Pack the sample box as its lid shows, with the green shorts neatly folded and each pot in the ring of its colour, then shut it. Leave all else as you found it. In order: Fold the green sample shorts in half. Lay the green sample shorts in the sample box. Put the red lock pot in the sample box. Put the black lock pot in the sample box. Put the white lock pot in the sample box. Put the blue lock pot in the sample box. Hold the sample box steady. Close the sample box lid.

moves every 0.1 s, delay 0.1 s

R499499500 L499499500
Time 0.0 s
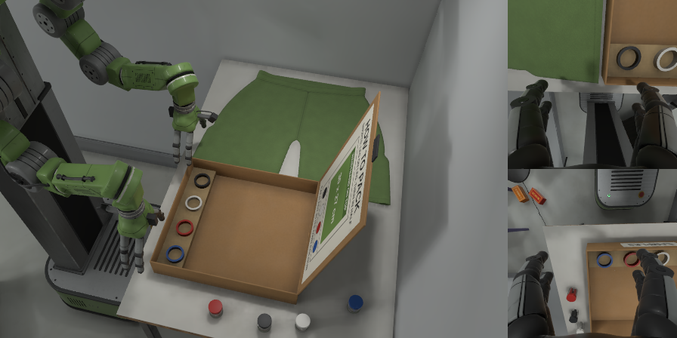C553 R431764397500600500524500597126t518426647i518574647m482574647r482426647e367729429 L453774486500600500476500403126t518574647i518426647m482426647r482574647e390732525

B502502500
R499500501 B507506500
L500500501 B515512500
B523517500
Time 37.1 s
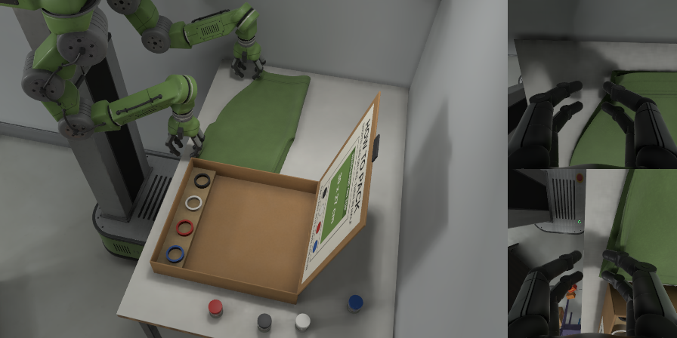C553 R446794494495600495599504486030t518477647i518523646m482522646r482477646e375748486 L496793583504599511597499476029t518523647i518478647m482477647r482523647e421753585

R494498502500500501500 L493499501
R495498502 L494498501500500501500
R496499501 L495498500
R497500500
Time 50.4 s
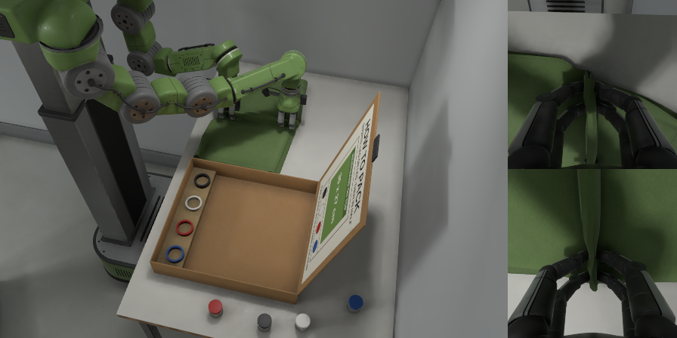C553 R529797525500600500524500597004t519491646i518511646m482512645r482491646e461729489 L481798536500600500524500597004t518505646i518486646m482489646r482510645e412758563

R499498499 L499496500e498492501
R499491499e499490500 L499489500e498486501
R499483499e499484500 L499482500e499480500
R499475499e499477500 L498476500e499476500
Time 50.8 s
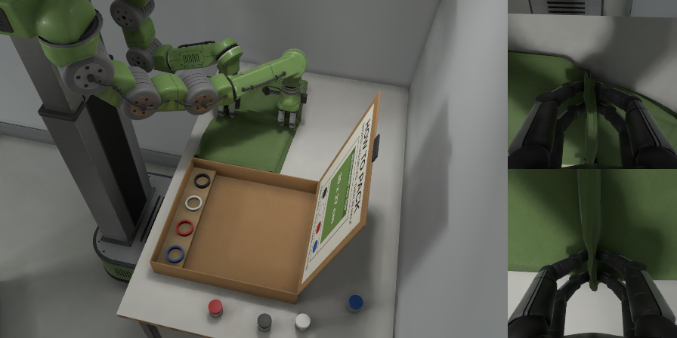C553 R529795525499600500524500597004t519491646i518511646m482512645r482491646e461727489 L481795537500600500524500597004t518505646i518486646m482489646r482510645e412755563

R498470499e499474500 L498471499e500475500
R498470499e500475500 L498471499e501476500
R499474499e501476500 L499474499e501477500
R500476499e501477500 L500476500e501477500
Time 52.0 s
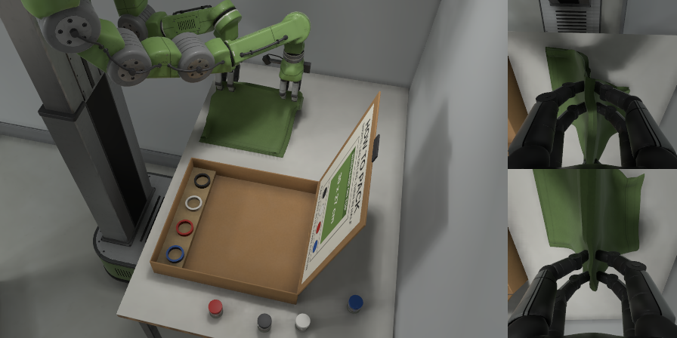C553 R529764525500600500524500597004t519491646i518511646m482512645r482491646e460697489 L481764537500600500524500597004t518505646i518486646m482489646r482510645e412725563

R499493499e501491500 L499493499
hold
hold
hold
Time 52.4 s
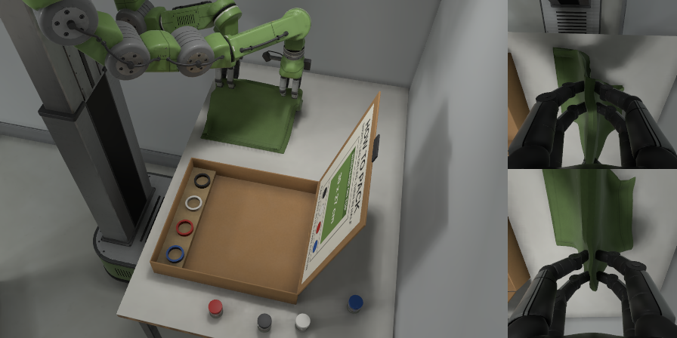C553 R529761525500600500524500597004t519491646i518511646m482512645r482491646e461692489 L481761537500600500524500597004t518505646i518486646m482489646r482510645e412720563

hold
L498499500
hold
R499498499 L499498499
R500496498500500499500 L499496499501500499500
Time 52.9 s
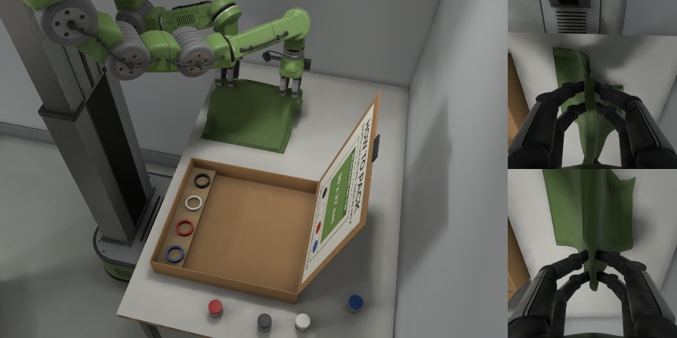C553 R529761525500600500524500597004t519491646i518511646m482512645r482491646e460692489 L481761537500600500524500597004t518505646i518486646m482489646r482510645e412720563

R501494498501500499500 L499495499
R500494498 L499494499501500499500
R500493498501501499500 L499494498
R500493498501501499500 L499494498502500500500
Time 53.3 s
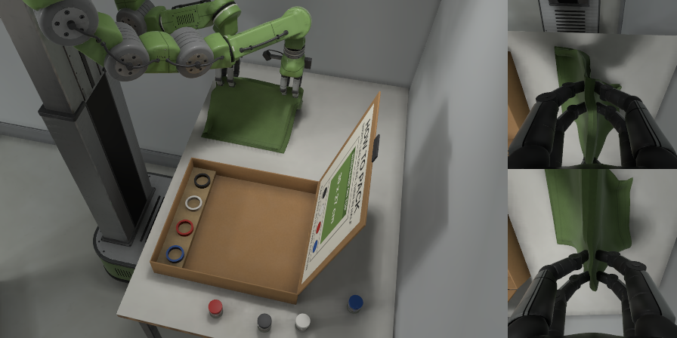C553 R529759524501600501524499597004t519491646i518511646m482512645r482491646e460692489 L481759537501600501524499597004t518505646i518486646m482489646r482510645e412720563

R500494498 L499494499
R500494498502500500500 L500493499501501499500
R500493497 L500493499501501499500
R500492497502501499500e501500499 L500493499502501500500e503493500
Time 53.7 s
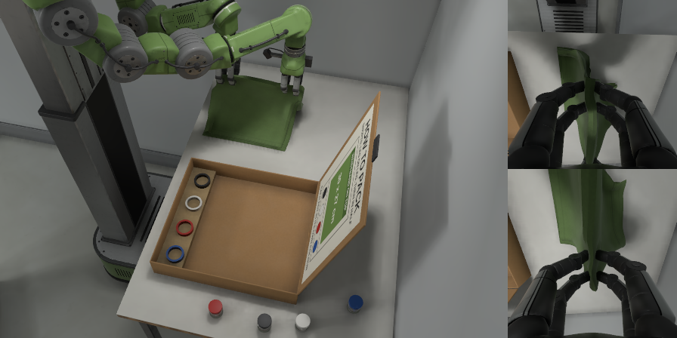C553 R530757524501600503525497597004t519491646i518511646m482512645r482491646e460693488 L482756536502600503525497597004t518505646i518486646m482489646r482510645e413719563

R500492497 L500493498502501500500
R500492496502501499500 L500492498502501499500
R500492496502502499500 L500491498502501499500
R500490496502502499500 L500491498502501499500
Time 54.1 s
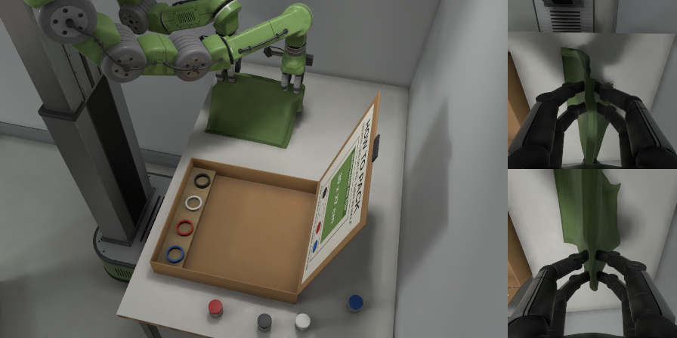C553 R530753523502600506526494596004t519491646i518511646m482512645r482491646e459693486 L482753536502600506526494596003t518505646i518486646m482489646r482510645e415717563

R500490496503502499500 L500491499502501499500
R501490495 L501490498502502499500
R500490494502502500500r500536475 L501489498503502499500
R501488494503502499500 L501488498503502499500
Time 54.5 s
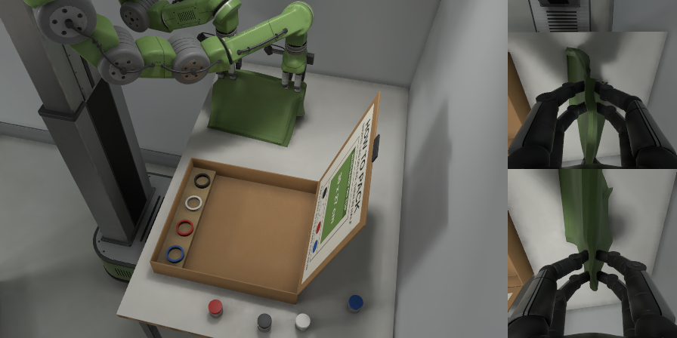C553 R531750521503600509529491595004t519491646i518511646m482512645r482491646e458694485 L483750536503600509528490595003t519505646i518486646m482489646r482510645e416714563

R500488494504503499500 L501488498503503499500
R500487493504504499500 L501488498503504499500
R500486491504504498500 L501486499504504499500
R499485489504505498500 L502485499504505498500
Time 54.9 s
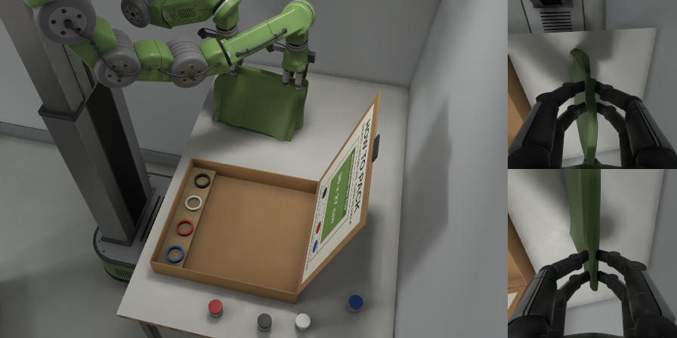C553 R532744519505599514533485593004t518491646i518511646m482512645r482491645e457694482 L484745535505599514533485593003t518505646i518486646m482489646r482510645e418710563

R499484488504507498500 L503484499505507498500
R499483487505508498500 L504483499505508498500m500538475
R499484485505509498500 L504483500505509497500
R498483484505510498500 L504483500505510497500
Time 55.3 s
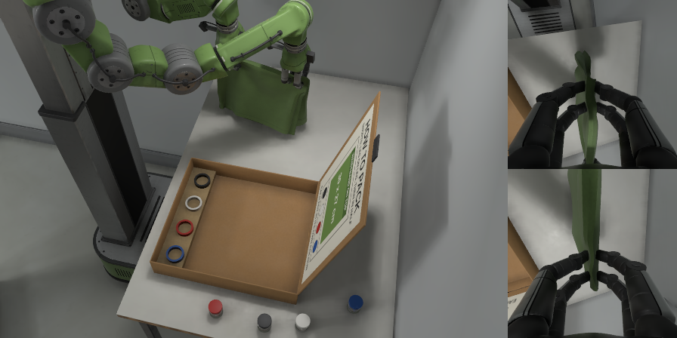C553 R532739515510598519540479589004t518491646i518511646m482512645r482492645e455696478 L486739535509598519540479589003t518505646i518486646m482489646r482510645e420704562

R497483483505511498500 L505484500505510497500
R496484482504512497500 L506484500505511497500
R496485482504512497500 L506485500504512497500
R496487482504512498500 L507486499504512497500
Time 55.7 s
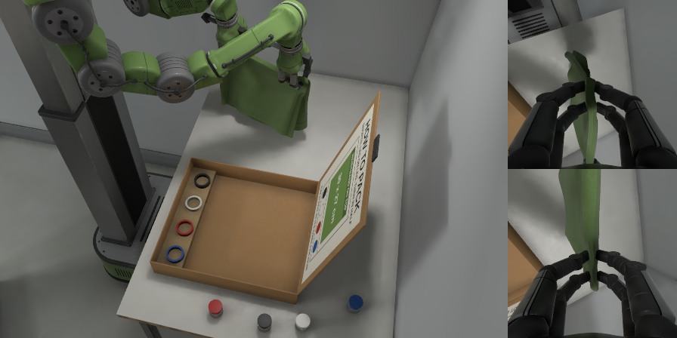C553 R531731507518595524555470578004t518491646i518511646m482512645r482492645e451699473 L490731535517595525554470578003t518505646i518486646m482489646r482510645e421700562

R495489481503512498500 L508488498503512497500
R495490481502513498500 L508490498502512498500
R494492482501513498500 L508491497502512498500
R494493481501512499500 L508492496502512498500
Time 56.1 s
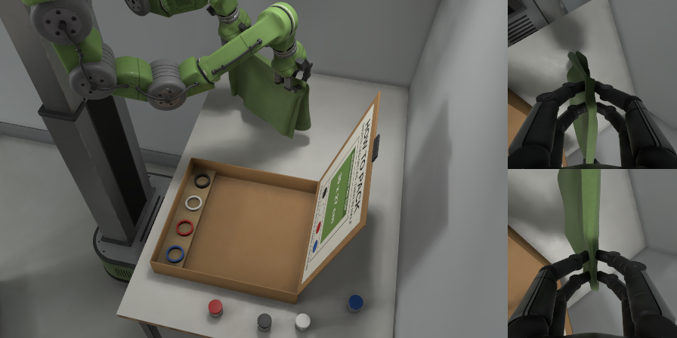C553 R529726499525594524567465566004t518491646i518511646m482512645r482492645e446701470 L494726535525594524567465566003t519505646i518486646m482489646r482510645e422699562

R494493481501512499500 L509493495501512498500
R493494481501512498500 L509494494501512498500
R492494480501512498500 L509494494501512498500
R492494480501513499500 L509493493501513499500
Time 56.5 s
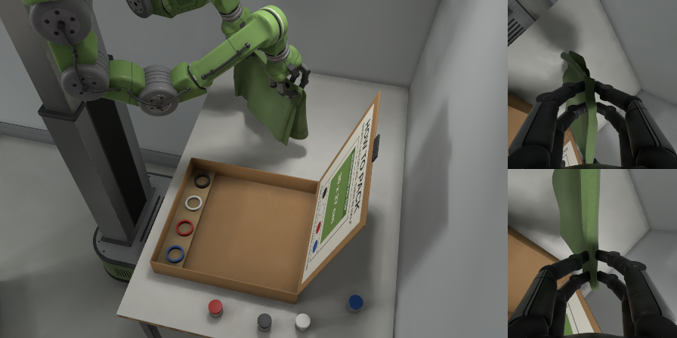C553 R526724491532593521576462552004t517491646i518511646m482512645r482492645e441704467 L499724532531593521576462552003t519505646i518486646m482489646r482510645e424700560

R492494481501513499500 L509493492501513499500
R492495481500512499500 L510494491500512498500
R491495481500512499500 L510495491500512498500
R491495482500512499500 L509495491500512498500
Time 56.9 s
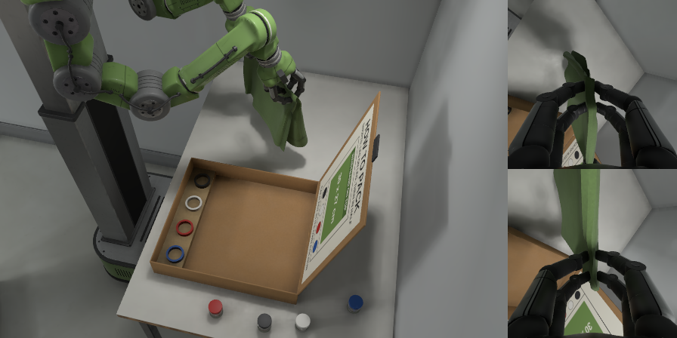C553 R523721482537592515584460537003t517491646i518511646m482511645r482492645e436705465 L503721528536592516584461537003t519505646i518486646m482489646r482509645e426701558

R491496483500512499500 L509496490500511499500
R491497483500511499500 L509496489500511499500
R491497484500511499500 L509496489500511498500
R492497485500511499500 L509496490500511498500
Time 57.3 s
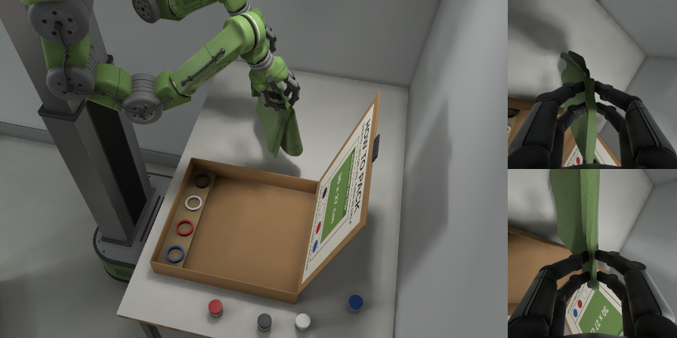C553 R520720476540591510588459523003t517491646i518510645m482511645r482492645e432707463 L507720524539591511588460524003t519505646i518486646m482489646r482509645e429702556

R492497486500510500500 L509497490500510499500
R492497487500509500500 L508497490500510499500
R492497487500509499500 L508497490500509499500
R492498488500509499500 L507497490500509499500
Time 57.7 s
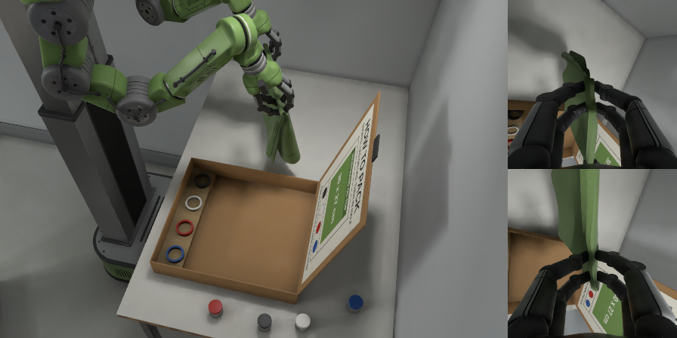C553 R517719469542591504590458510003t517491646i518510645m482511645r482492645e429708463 L512719519542591505590458509003t519505646i518486646m482489646r482509645e432702554

R492498489500509500500 L507497490499509499500
R492499490500508500500 L507498491499508500500
R493498490500508500500 L506498491500507500500
R494498490500508500500 L505498491500507499500
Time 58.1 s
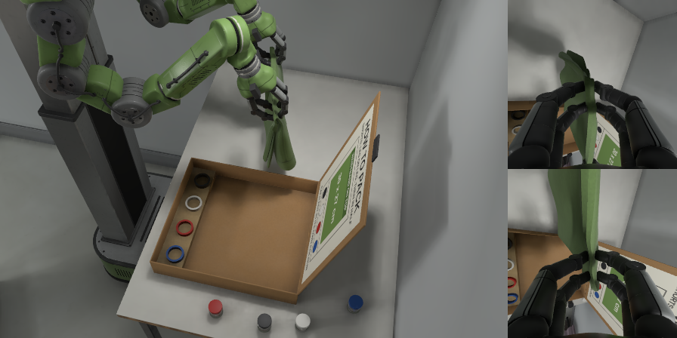C553 R513718464543591498590457497003t517491646i518510645m482511645r482492645e426708462 L516718514542591499591458497003t519505646i518486646m482489646r482509645e435702552

R494499491500507500500 L506499491500507499500
R494499492500506500500 L506499491500507500500
R494498493500506500500 L505498492499507500500
R494499493500507499500 L504499492499507500500
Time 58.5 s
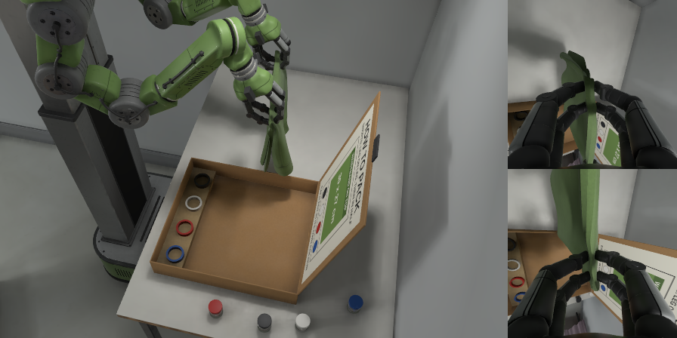C553 R511718460542591494590458488003t517491646i518510645m482511645r482492645e424709462 L518718509542591495590458487003t519505646i518486646m482489646r482509645e438702550

R494499493500507499500 L505499492500506499500
R494499494500506500500 L505498492500506499500
R495499495500505500500 L503498494499505500500
R497499497 L501499497
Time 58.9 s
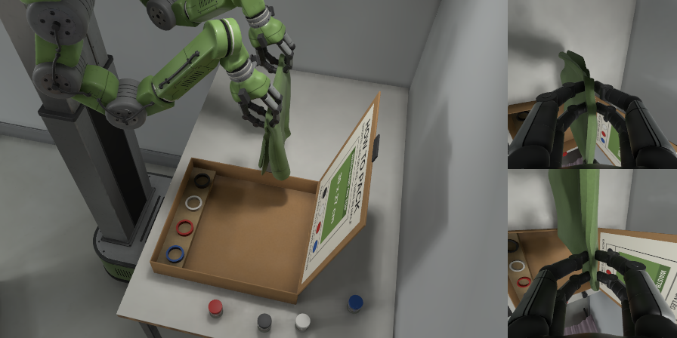C553 R509718457542590491588457480003t517491646i518510645m482511645r482492645e423709461 L520718506542590492588457480003t519505646i518486646m482489646r482509645e440702549

hold
R499499500
hold
hold
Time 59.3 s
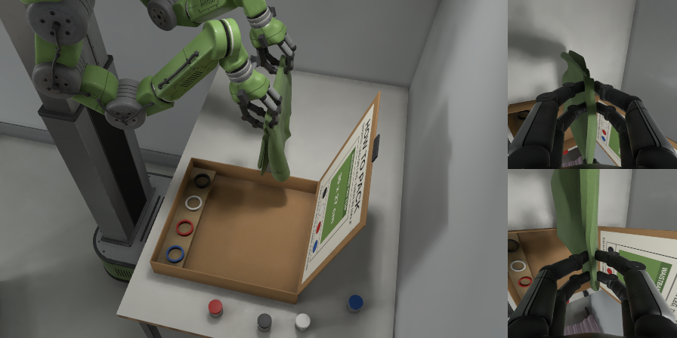C553 R509718456542590490588457478003t517491646i518510645m482511645r482492645e422709461 L521718505541591490588458479003t519505646i518486646m482489646r482509645e441702548

hold
hold
hold
hold
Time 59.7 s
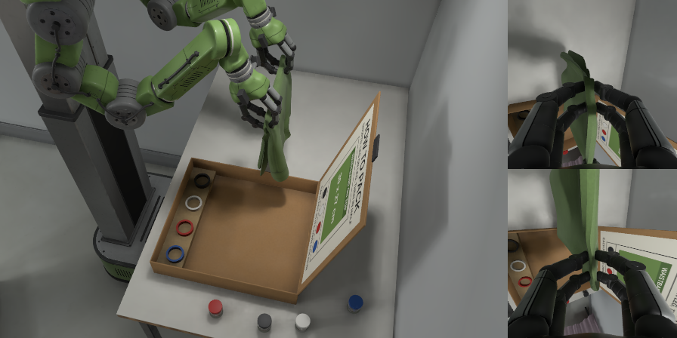C553 R509718457542590490588457478003t517491646i518510645m482511645r482492645e422709461 L521718505541591490588458479003t519505646i518486646m482489646r482509645e441702548

hold
hold
hold
hold
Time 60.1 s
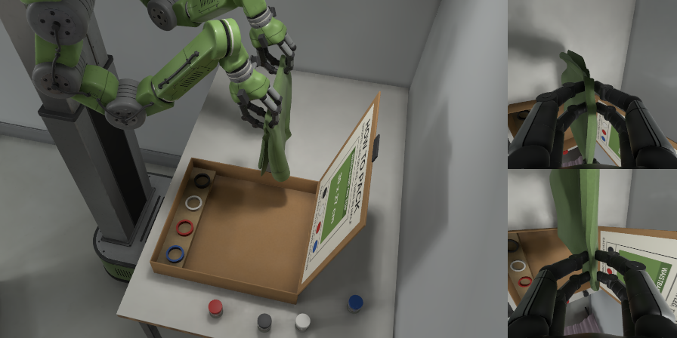C553 R509718457542590490588457478003t517491646i518510645m482511645r482492645e422709461 L521718505541591490588458479003t519505646i518486646m482489646r482509645e441702548

hold
hold
hold
hold
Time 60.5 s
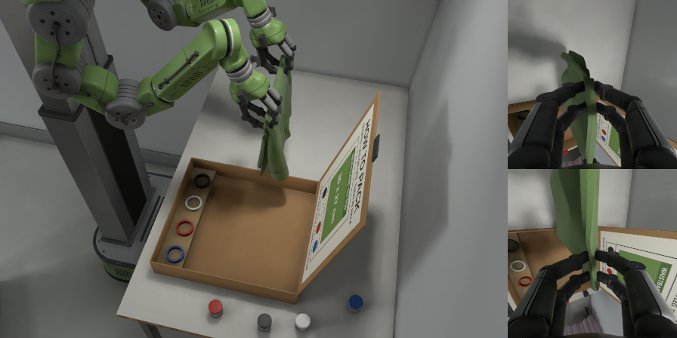C553 R509718457542590490588457478003t517491646i518510645m482511645r482492645e422709461 L521718505541591490588458479003t519505646i518486646m482489646r482509645e441702548

hold
hold
hold
hold
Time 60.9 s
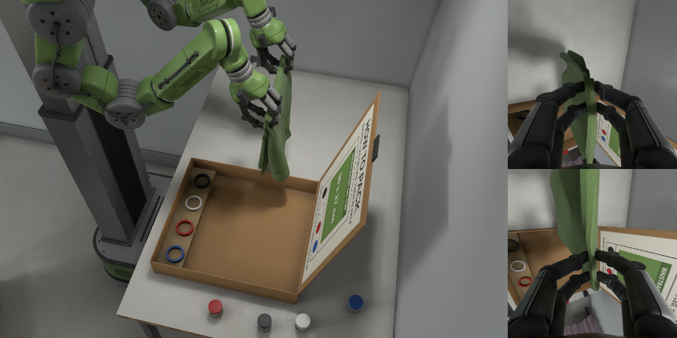C553 R509718457542590490588457478003t517491646i518510645m482511645r482492645e422709461 L521718505541591490588458479003t519505646i518486646m482489646r482509645e441702548

hold
hold
hold
hold
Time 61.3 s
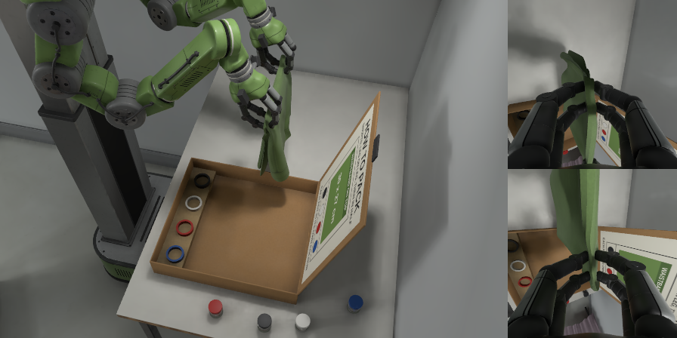C553 R509718457542590490588457478003t517491646i518510645m482511645r482492645e422709461 L521718505541591490588458479003t519505646i518486646m482489646r482509645e441702548

hold
B500498500
B500492500
B500481500
B500470500
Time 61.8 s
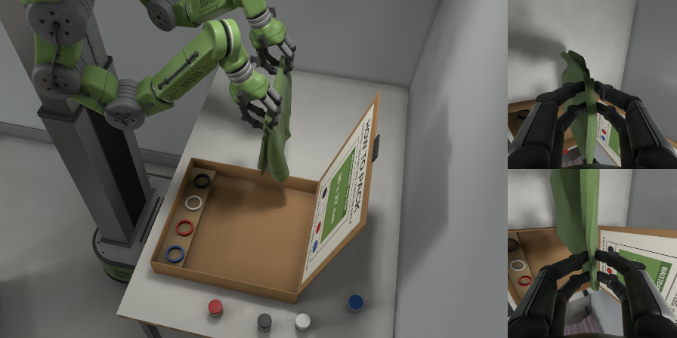C553 R509718456542590490588457478003t517491646i518510645m482511645r482492645e422709460 L521718504541591490588458479003t519505646i518486646m482489646r482509645e441702547

B500461500
B500453500
B500447500
B500443500
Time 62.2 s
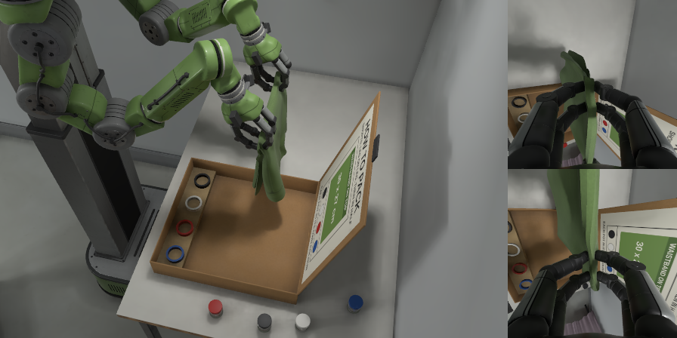C553 R504718437542590490588457478003t517491646i518510645m482511645r482492645e418709444 L516718485541591490588458479003t519505646i518486646m482489646r482509645e437702531

B500443500
B500443500
B500446500
B500451500
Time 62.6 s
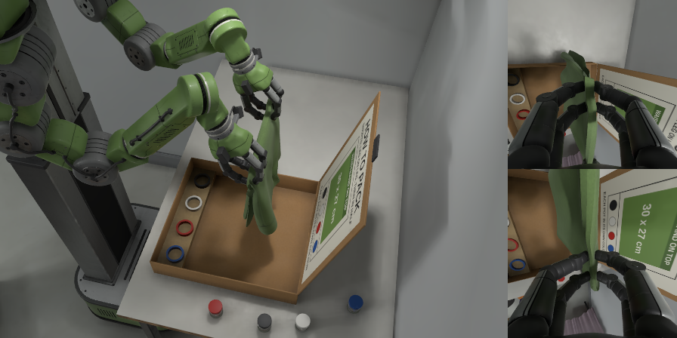C553 R499718415542590490588457478003t517491646i518510645m482511645r482492645e412709420 L511718463541591490588458479003t519505646i518486646m482489646r482509645e431702507

B500459500
B500467500
B500477500
B500488500
